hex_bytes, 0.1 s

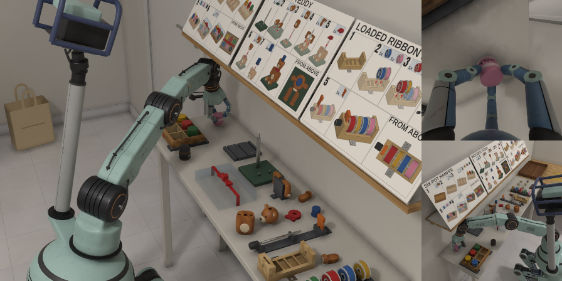R 28 1019 2058, 16 95 28, 48 -32 82, 38, tips 0 -28 146, 23 13 146, -22 13 146. Base. Camera 1065, 0 48 87, 100 0 0

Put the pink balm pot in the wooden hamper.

8008027FA800800800D778008008007EE7F57F58097F67F4800800800
